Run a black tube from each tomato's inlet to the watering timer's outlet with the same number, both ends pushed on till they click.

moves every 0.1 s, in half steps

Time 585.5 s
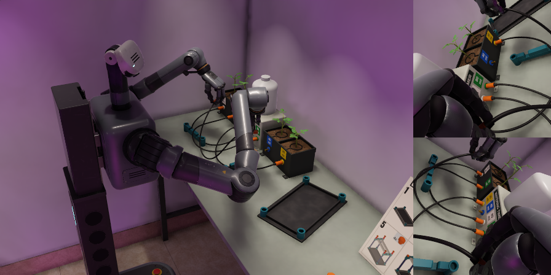C531 R539716629506600501495499600008t517534623i525558625m506559625r487542556e524707526 L507716695504600505415501552008t517468624i524444625m506442625r486457557e410712700

R498490537501472497500 L530490473502538499500
R500496536501472497500 L531492475502538499500
R503504534501472497500 L531492475502536499500
R506518532501472497500 L532498477502536499500
R511532528499474498500 L532510479502536499500
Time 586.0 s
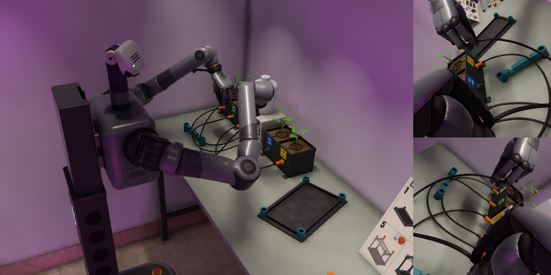C531 R540716639508600503469500595008t517534623i525558625m506559625r487542556e525704537 L516714688507600505438500579008t517468624i524444625m506442625r486457557e424710700

R515546523499476498500 L535532487502536499500
R516552518502480499500 L534550494502536499500
R518550512502484499500 L532560501500532500500
R517546508499488498500 L527562504502526499500
R510536505499492498500 L519552507502518499500
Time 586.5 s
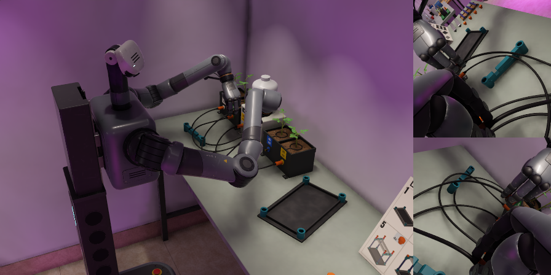C531 R545729644508600504452501588008t517534623i525558625m506559625r487542556e524706543 L525728687509600504465500594008t517468624i524444625m506442625r486457557e435711696

R507524503 L512536507502510499500
R503512501500498500500 L504518502
L500506500500502500500
hold
hold
